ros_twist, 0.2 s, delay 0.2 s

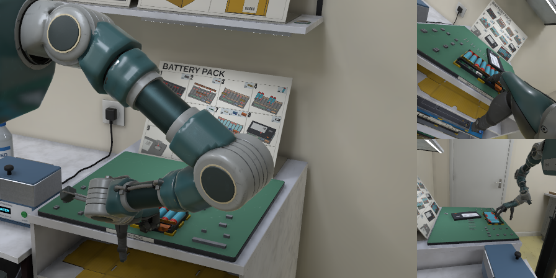R 242 -171 15, 25 0 -97, 97 0 25, 96, tips 15 -12 123, 24 108 123, 6 111 123, -10 40 66, -21 39 60. Base. Camera -780 -726 677, 88 34 -34, 38 -93 4

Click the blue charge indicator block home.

twist: {linear: {x: 0.012, y: -0.003, z: 0.051}, angular: {x: 0.00, y: 0.00, z: 0.00}}
gripper: {position: 0.096}
thumb: {thumb_x: 0.000, thumb_y: 0.000, thumb_z: 0.000}
index: {index_x: 0.000, index_y: -0.006, index_z: 0.005}
middle: {middle_x: 0.000, middle_y: -0.007, middle_z: 0.003}
ring: {ring_x: 0.000, ring_y: 0.000, ring_z: 0.000}
little: {little_x: 0.000, little_y: 0.000, little_z: 0.000}
cmd_vel: {linear: {x: 0.000, y: 0.000}, angular: {z: 0.00}}
